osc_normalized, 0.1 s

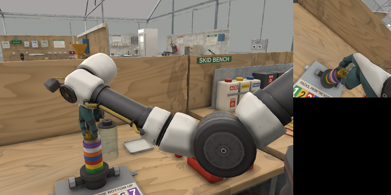R 620 -204 164, 1 1 -100, 77 -64 0, 21, tips 0 30 122, 26 60 124, 7 72 126, -10 41 57, -22 42 51. Base. Camera 227 232 413, 40 -88 -24, -91 -41 -1

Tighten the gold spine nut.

[-0.006, -0.011, 0.002, 0.000, 0.000, 0.000, 0.82, 0.006, 0.004, -0.004, 0.000, 0.000, 0.000, 0.000, 0.000, 0.000, 0.000, 0.000, 0.000, 0.000, 0.000, 0.000, 0.000, 0.000, 0.000]
